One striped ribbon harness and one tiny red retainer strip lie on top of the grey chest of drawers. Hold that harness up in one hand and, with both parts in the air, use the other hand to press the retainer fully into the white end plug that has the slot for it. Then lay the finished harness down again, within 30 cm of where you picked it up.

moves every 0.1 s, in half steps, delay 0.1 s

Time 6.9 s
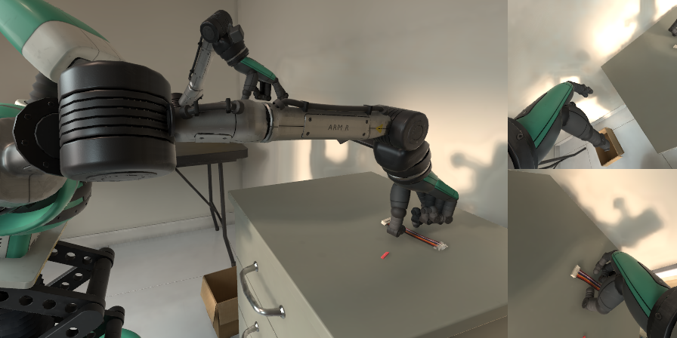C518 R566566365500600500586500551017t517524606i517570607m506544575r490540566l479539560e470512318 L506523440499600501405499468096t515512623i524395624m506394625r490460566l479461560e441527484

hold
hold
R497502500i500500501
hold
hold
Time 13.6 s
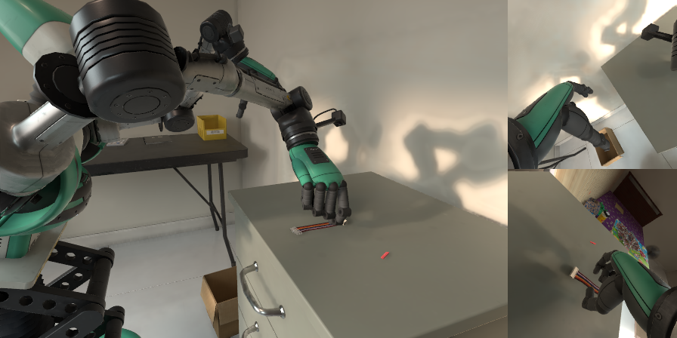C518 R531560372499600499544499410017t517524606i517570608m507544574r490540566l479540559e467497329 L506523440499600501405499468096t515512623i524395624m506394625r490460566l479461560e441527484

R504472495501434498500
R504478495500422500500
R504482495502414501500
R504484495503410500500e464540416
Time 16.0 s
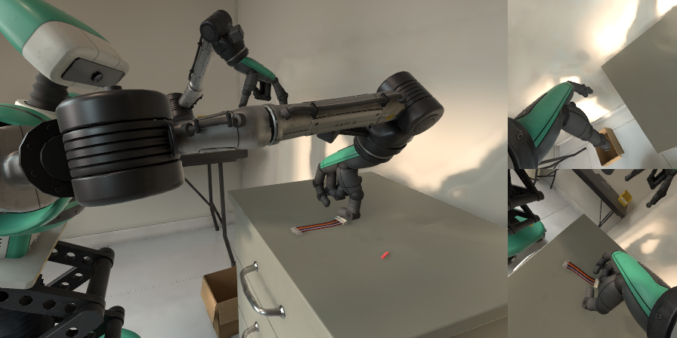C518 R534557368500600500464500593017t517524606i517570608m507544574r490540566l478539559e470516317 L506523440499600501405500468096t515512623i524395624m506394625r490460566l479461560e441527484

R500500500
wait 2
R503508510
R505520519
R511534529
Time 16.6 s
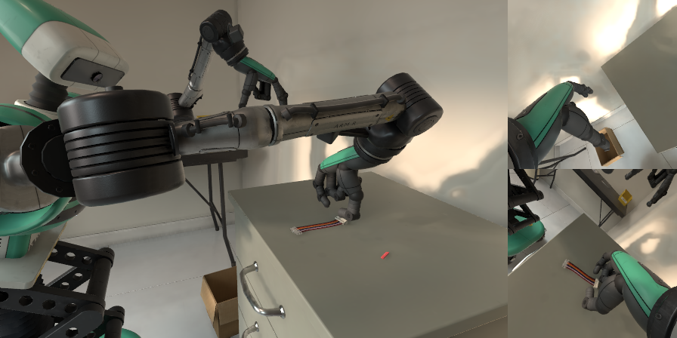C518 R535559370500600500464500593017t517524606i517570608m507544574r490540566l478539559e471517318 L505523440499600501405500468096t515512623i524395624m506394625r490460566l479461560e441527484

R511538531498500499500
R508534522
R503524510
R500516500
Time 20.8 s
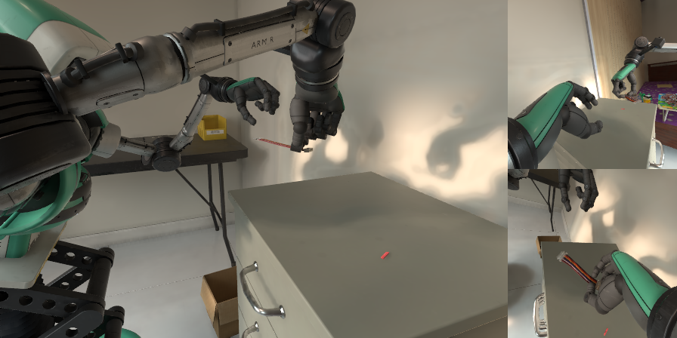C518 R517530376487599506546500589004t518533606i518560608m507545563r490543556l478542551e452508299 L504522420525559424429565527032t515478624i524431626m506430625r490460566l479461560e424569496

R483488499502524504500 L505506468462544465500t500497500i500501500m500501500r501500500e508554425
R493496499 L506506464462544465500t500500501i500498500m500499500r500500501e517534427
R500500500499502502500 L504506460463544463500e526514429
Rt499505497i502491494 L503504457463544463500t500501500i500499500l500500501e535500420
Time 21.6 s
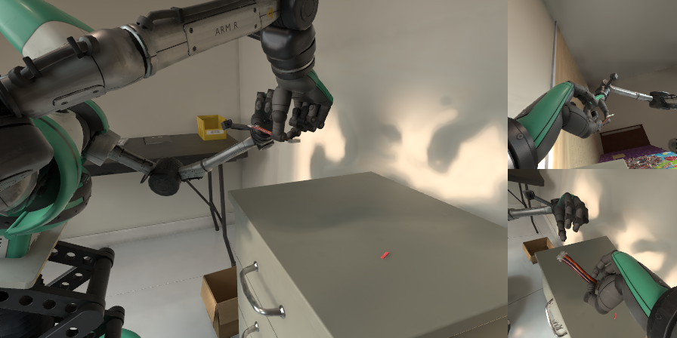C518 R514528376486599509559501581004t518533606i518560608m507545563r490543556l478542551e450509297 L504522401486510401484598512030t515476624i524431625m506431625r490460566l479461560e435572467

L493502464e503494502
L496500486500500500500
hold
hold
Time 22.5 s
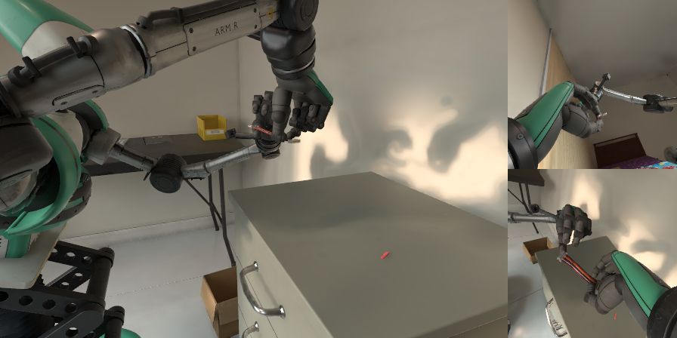C518 R514528376486599509559501581004t518533606i518560608m507545563r490543556l478542551e450509297 L502523395484508402486598510030t515476624i524431625m506431625r490460566l479461560e435571467

L506510492497504498500e508490493
L510516485494508495500t500497500i500502500m500502500e514480486
L507514478t500495500i500504500m500504500e512480484
L501506476498504499500i500504500e507488491
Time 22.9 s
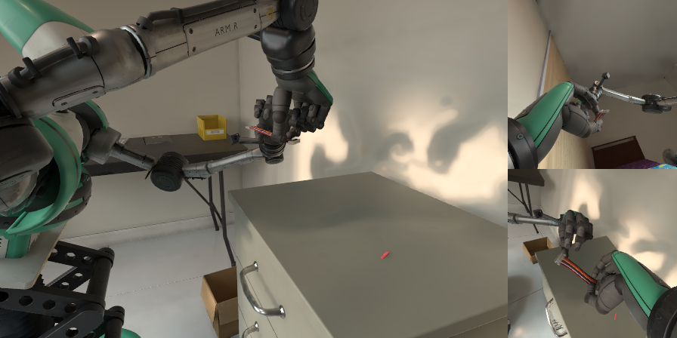C518 R514528376486599509559501581005t517532607i518559608m507545563r490543556l478542551e450509297 L504525393481505402488599508026t515474624i524432625m506433625r490460566l479461560e437568465

L494502475i500501500m500501500e504494495
L495502478t500490498i499504499m500504499r500500498l500500498e501498498
L497500485t500498500i500501500m500501500r500500499l500500499
Lt500493498i499504499m500503499r500500498l500500498
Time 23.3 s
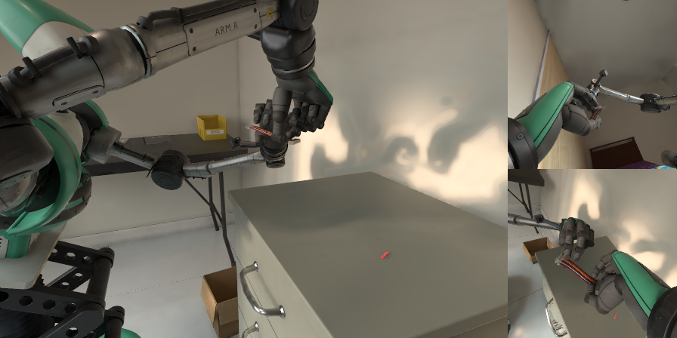C518 R514528376486599509559501581005t517532607i518559608m507545563r490543556l478542551e450509297 L503526388480505402488599508015t515466623i523436625m506437624r490460565l478461559e438567464

L498498499t500503501i500499501m500499501r500500501l501500501
Lt500504501i500500501
hold
Lt500497500i500504500m500505500
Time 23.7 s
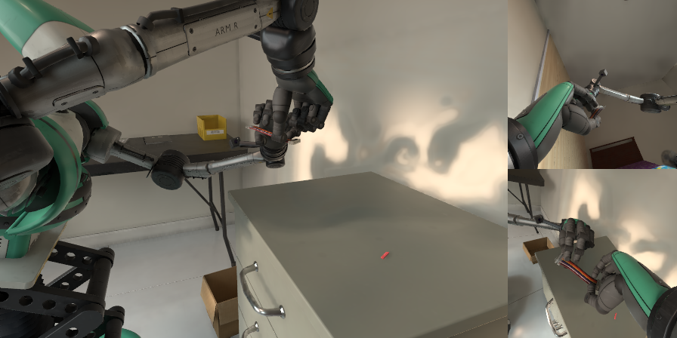C518 R514528376486599509559501581005t517532607i518559608m507545563r490543556l478542551e450509297 L503525388480506402488599508019t515470624i523436626m506436625r490460566l479461560e438567464

L500500500t500495500i500506500
Lt500495500i500506500m500505500
Lt500496500i500506500m500505500
Lt500496500i500506500m500505500
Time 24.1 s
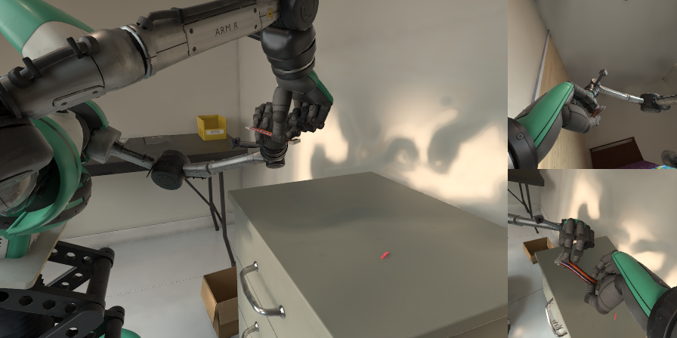C518 R514528376486599509559501581005t517532607i518559608m507545563r490543556l478542551e450509297 L503525388480506402488599508007t515464624i523442626m506442625r490460566l479461560e438567464

Lt500496500i500506500m500505500
Lt500496500i500506499m500505500
Lt500495500m500505500
Lt500498499m500501499
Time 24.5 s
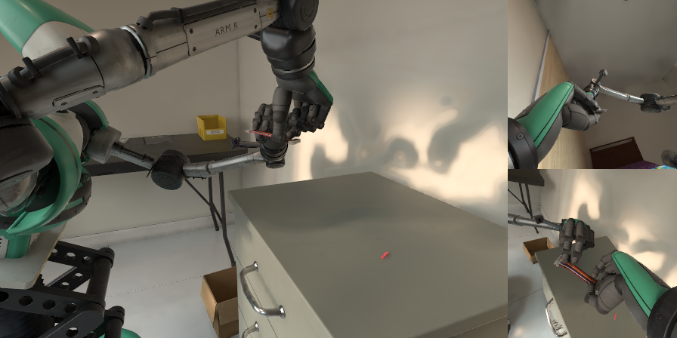C518 R514528376486599509559501581005t517532607i518559608m507545563r490543556l478542551e450509297 L503525388480506402488599508000t515462625i524448626m506447626r490460566l479461560e438567464

Lt500495498r500500498l500500498
Lr500500497
Lt500494498i499504499m500503499l500500497
Lr500500497
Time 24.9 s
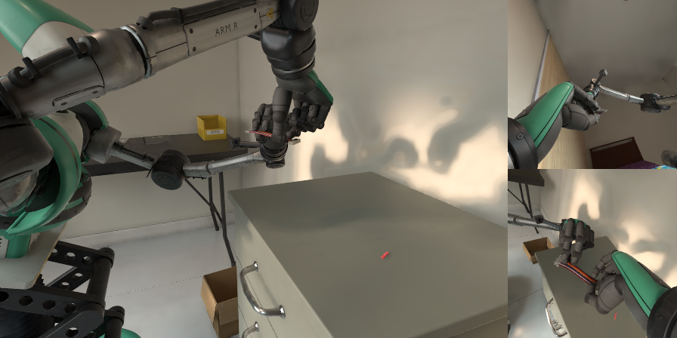C518 R514528376486599509559501581005t517532607i518559607m507545563r490543556l478542551e450509297 L503525388480506402488599508000t515461624i524448626m506446625r490460564l479461557e438567464

Lt500496499i499503499m500503499
Lt500499500i500501500m500500499r500500501l500500501
Lt500501500i500499500m500499500
Li500498500m500497500
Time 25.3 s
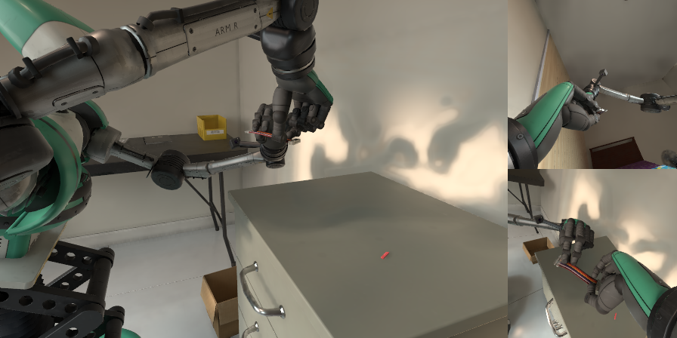C518 R514528376486599509559501581005t517532607i518559607m507545563r490543556l478542551e450509297 L503525388480505402488599508000t515462625i524448626m506446625r490460564l479461557e438567464

Lt500502500i501494501
Lt500502499i501495500m500496500
Lt500505499i501489499m500494500
Lt500505500i500488500m500494500r500500501l500500501
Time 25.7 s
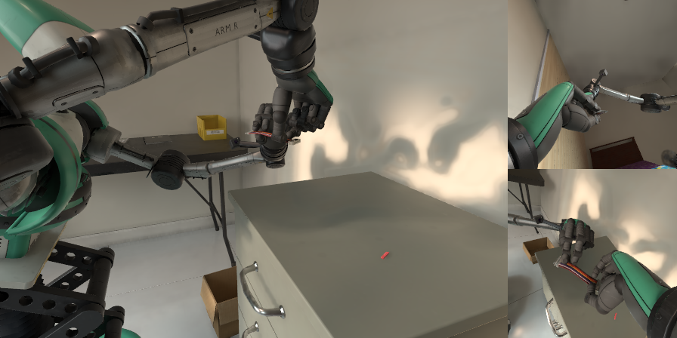C518 R514528376486599509559501581005t517532607i518559607m507545563r490543556l478542551e450509297 L503525388480506402488599508005t515465624i524446627m506442625r490460564l479461558e438567464

Li500492499
Lr500500502l500500502
hold
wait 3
Rt500506496i502492496
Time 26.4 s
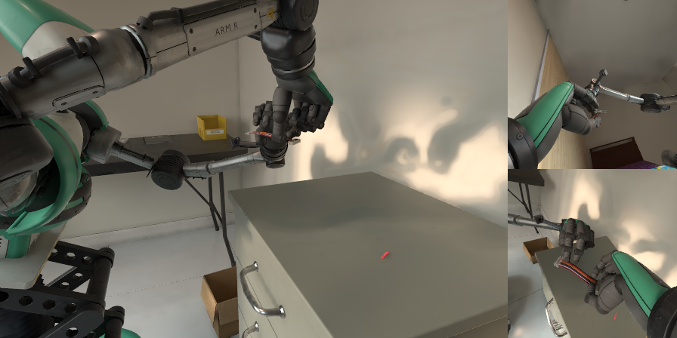C518 R514528376486599509559501581005t517532607i518559607m507545563r490543556l478542551e450509297 L503525388480506402488599508016t515469625i524438626m506438625r490460566l478461560e438567464

hold
hold
L498500496
L498498493e501498506
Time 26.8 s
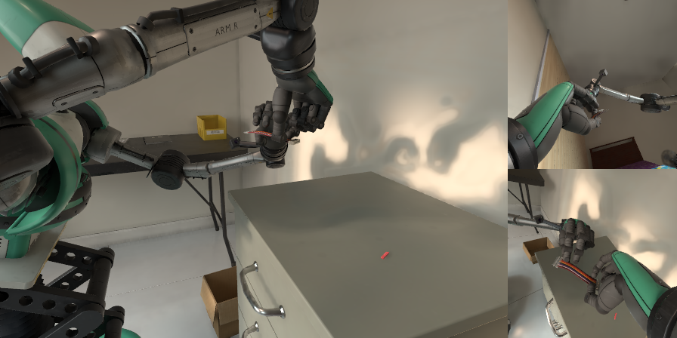C518 R514528376486599509559501581005t517532607i519559608m507545563r490543556l478542551e450509297 L503525388480506402488599508016t515469625i524438626m506438625r490460566l478461560e438567464

L496498492e501496508
L496498492e501496508
Le500498503
hold
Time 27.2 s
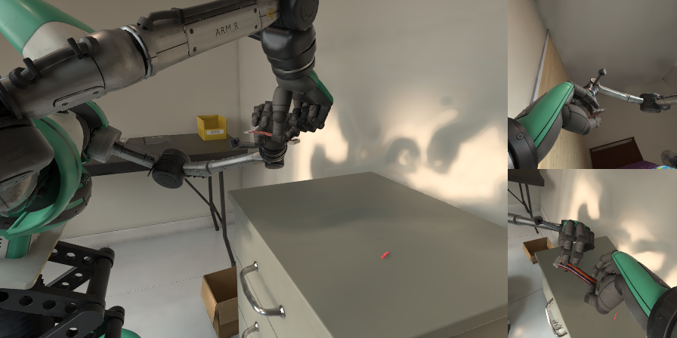C518 R514528376486599509559501581005t517532607i519559608m507545563r490543556l478542551e450509297 L502525386480505402488599508016t515469625i524438626m506438625r490460566l478461560e438567465

hold
Lt500494500i500506500m500505500
hold
Lt500494500i500507500m500505500
Lt500495500i500507500m500505500
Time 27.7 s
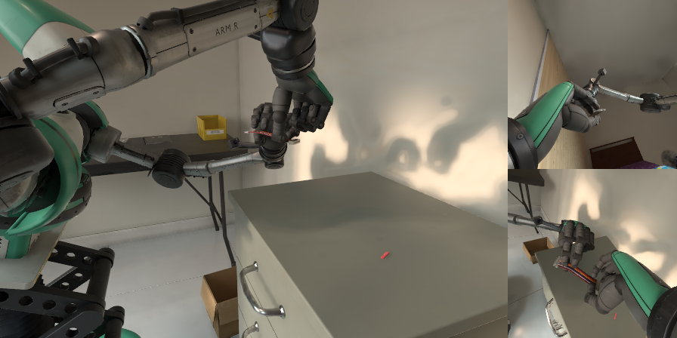C518 R514528376486599509559501581005t517532607i519559608m507545563r490543556l478542551e450509297 L503525386480505402488599508005t515463625i524444626m506443625r490460566l478461560e438567465

Lt500495500i500506499m500505500
Lt500495500m500505500
Lt500497499i499504499m500501500
Lt501494498i499504499m500501499r500499498l501500498
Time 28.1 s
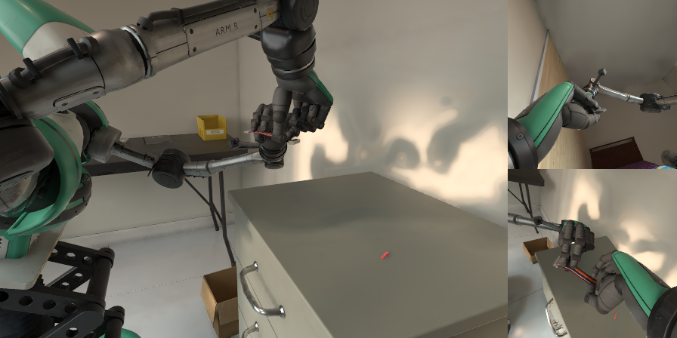C518 R514528376486599509559501581005t517532607i519559608m507545563r490543556l478542551e450509297 L503525386480505402488599508000t515461625i525448626m506446626r490460566l478461560e438567465

Lr500500497
Ll501500497
Li499503499m500502499r500500497
Rt500505498i500494497
Rt500502499i500498499 Ll500499498
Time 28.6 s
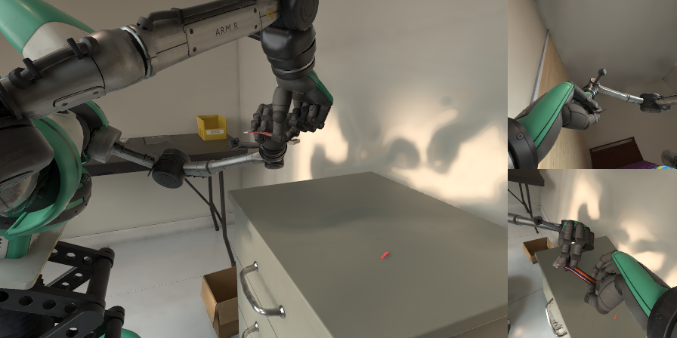C518 R514528376486599509559501581005t517532607i519559608m507545563r490543556l478542551e450509297 L503525386480505402488599508000t515461625i524449626m507446626r490460563l479461557e438567465

Rt500499500i500501500
Rt500498500 Lr500499499
Rt500497501i500502500
Rt500497500i500503500
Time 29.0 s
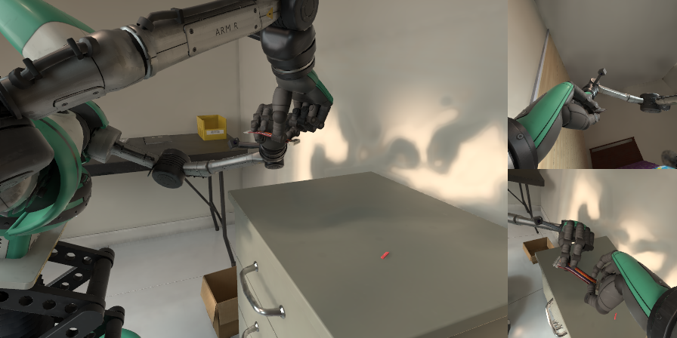C518 R514528376486599509559501581006t517531607i519560608m507545563r490543556l478542551e450509297 L503525386480505402488599508000t515461625i524449626m507446626r490459561l479460555e438567465

Rt500495500i500507500m500499502r500499502l500499501
Rt500494499i499508500m500499505r500497503l500500503
Ri498506500m500498507r500498506l500499504
Rt500498500i498503500m500499507r500499504l501498506
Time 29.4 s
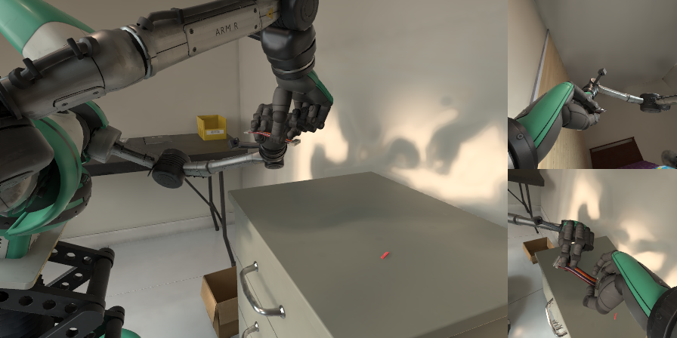C518 R514528376486599509559501581015t517525607i519568608m507544566r490541558l478542553e450509297 L503525386480505402488599508000t515461625i524449626m507446626r491459561l479460555e438567465

Rm499500506r500500503l501499503
Rr500500502
Rm500501503r500500502l500500502
Rr500500502
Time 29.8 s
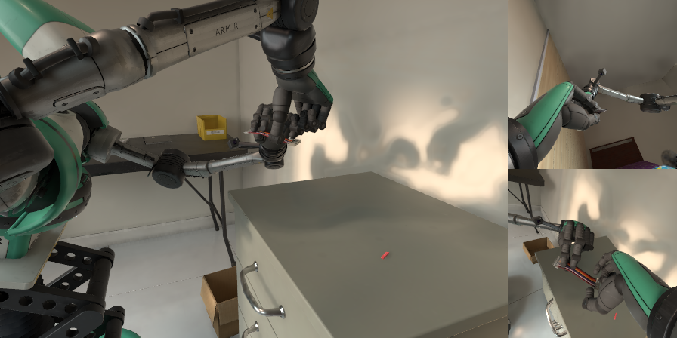C518 R514528376486599509559501581017t517524607i517569608m506544574r490540563l478540558e450509297 L503525386480505402488599508000t515461625i524449626m507446626r491459561l479460555e438567465

Rm500500501r500500502
Rr500500502
R497492500r500500502l501499501
R497480500
R504472495500508500500
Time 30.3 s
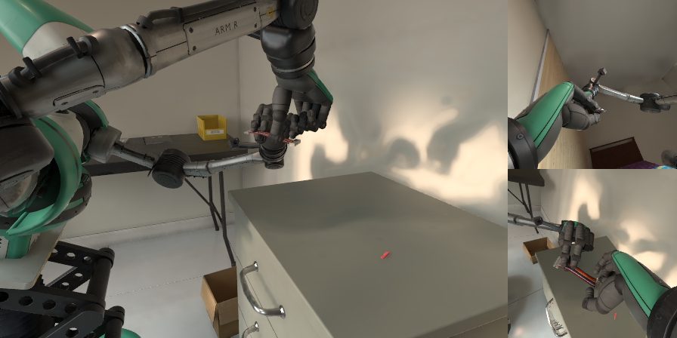C518 R514527376486599509559501581017t517524607i517569608m506544574r490540566l479539560e450508298 L503525386480506402488599508000t515461625i524449626m507446626r491459561l479460555e438567465

R514472488498520499500
R528488481497538498500 L492500519e494502523
R537514473494558498500 L482500555e482514549
R546538467492572497500 L479500565e477522548
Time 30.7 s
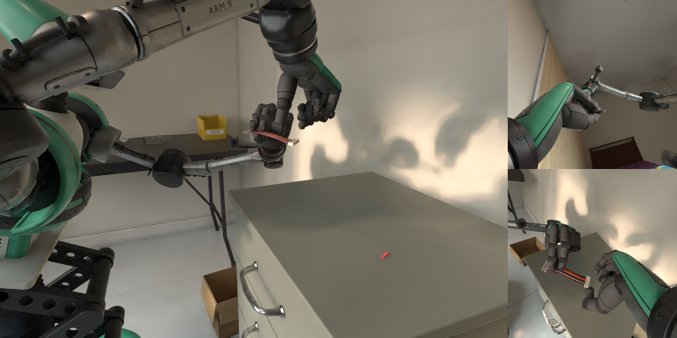C518 R519524372489599511577502564017t517524607i517569608m506544574r490540566l479539560e449507297 L501526391481506402488599508000t515461625i524449626m507446626r491459561l479460555e437568470

R552552462491580495500 L486498540
R555562459490584497500e503500502
R556570458490586497500e513494513
R558576459488586499500 L500500500
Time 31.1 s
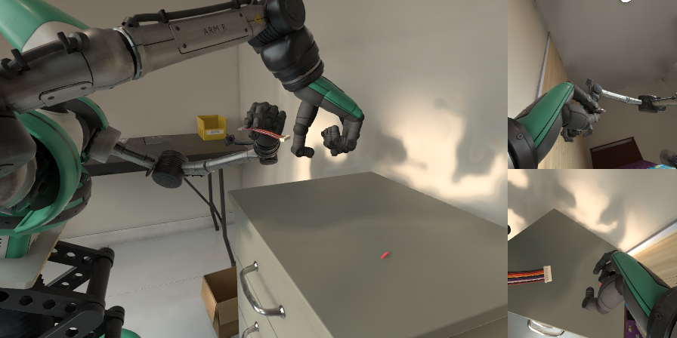C518 R530536364497600509599502512017t517524607i517569608m506544574r490540566l479539560e449507297 L499525396480506402488599508000t515461625i524449626m507446626r491459561l479460555e435570473

R558580462488586499500
R557584461489586501500 L499498502
R557588461489584501500 Li499502499m499503498
R551582464490576503500
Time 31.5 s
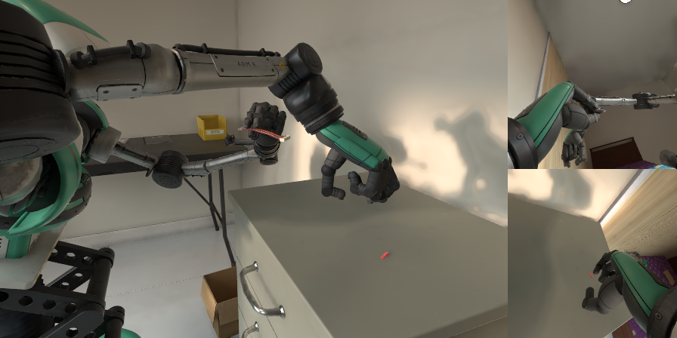C518 R542553356500600504589502454017t517524607i517569608m506544574r490540566l479539560e457501308 L499525396480506402488599508000t515461625i524449626m506446625r491459561l479460555e435570473

R542568472492562501500 L500500500
R526546480494542501500
R512520491496520499500
hold
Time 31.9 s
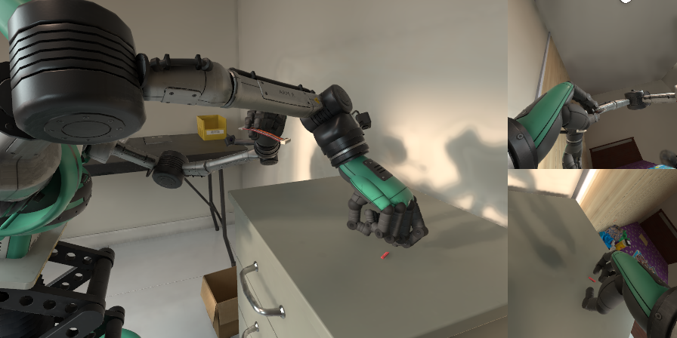C518 R549563351499600500570500429017t517524607i517569608m506544574r490540566l479539560e464501317 L499526396480506402488599508000t515461625i524448626m506446625r491459561l479460555e435570473

hold
hold
hold
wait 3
R500506487t500503500i500497500
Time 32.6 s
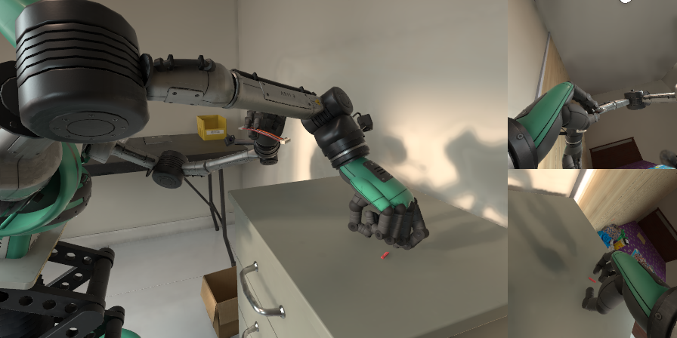C518 R549563352500600499570500429017t517524607i517569608m506544574r490540566l479539560e464501318 L499525396480506402488599508000t515461625i524448626m506446625r491459561l479460555e435570473

R502514478t501505500i501495500
R502516478i501495500
R500514487i501495500
R499512494t500502500 Lt500495498m500501499
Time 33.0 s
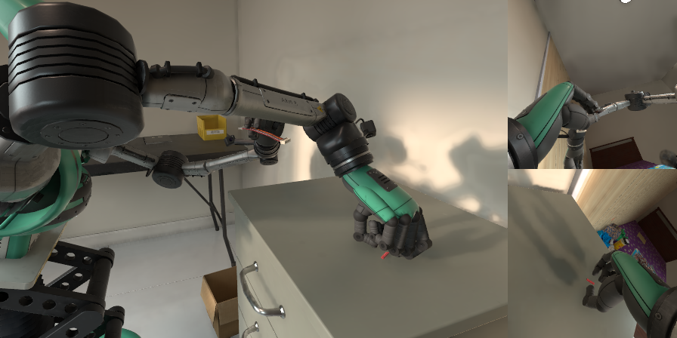C518 R549565348500600500570500429010t518529607i518564608m506544574r490540566l479539560e463502316 L499526396480506402488599508000t515461625i524448626m506446625r491459561l479460555e435570473

R498510499
Rt500502500
Rt500499499i500498499
Rt500502498i500496498m500500498r500500499l500500499
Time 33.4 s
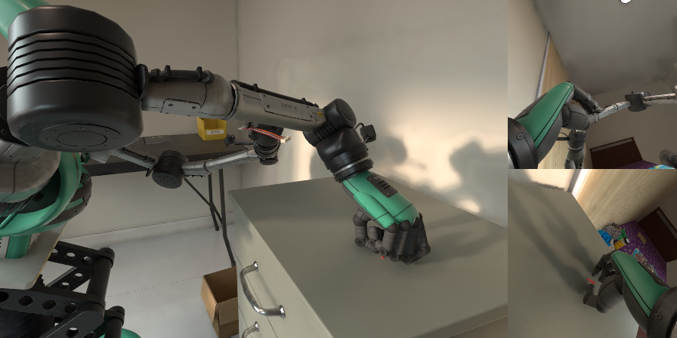C518 R549567348500600500570500429007t518531607i518562608m506544574r490540566l479539560e464503315 L499525396480506402488599508000t515460624i524448626m506445625r491459561l479460555e435570473

Rt501505497i501493497m500500497r500500497l500500497
R500500500m500500497l501500497
Rt500501500i500498500m500500497r500500497
Rt499499502i499501503m500500503r500500503l500500502
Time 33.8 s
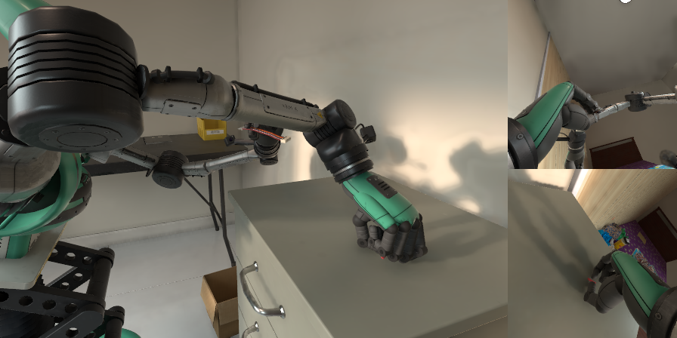C518 R549567348500600500570500429000t518535604i519556605m506543571r490540563l479539557e464503315 L499525396480506402488599508000t515460624i524448626m506445625r491459561l479460555e435570473

Rt499502502i500498503
hold
Rt500504500i500496500l500500501
Rt500504500i500496500
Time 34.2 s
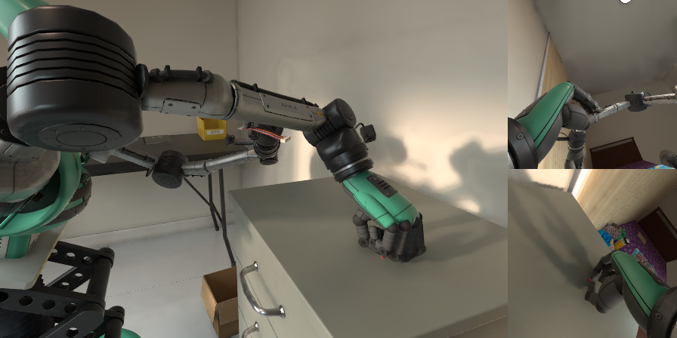C518 R549567348500600499570500429000t517536606i519554608m506543574r490540566l479539559e464503315 L499525396480506402488599508000t515460624i524448626m506445625r491459561l479460555e435570473

hold
Rt500504500
Rt500501499i500498499r500500499
Rt501503497i501496497m500500497r500500497l500500498
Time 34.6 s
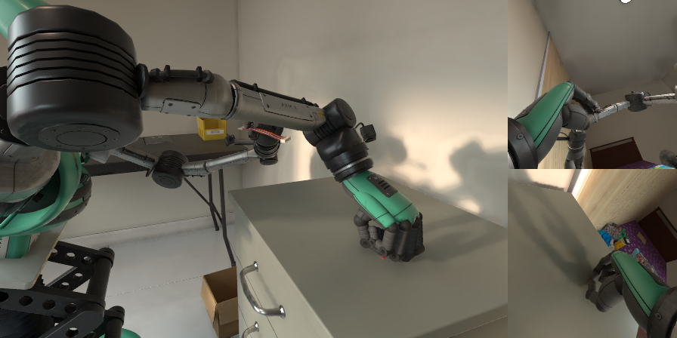C518 R549567348500600499570500429000t517538607i519553608m506543574r490540566l479539560e464503315 L499525396480506402488599508000t515460624i524448626m506445625r491459561l479460555e435570473

Rl501500497
Rt501504498i501495498m500500497r500500497
Ri501496499m500500497r500500497l501501497
Rm500500497r500500497
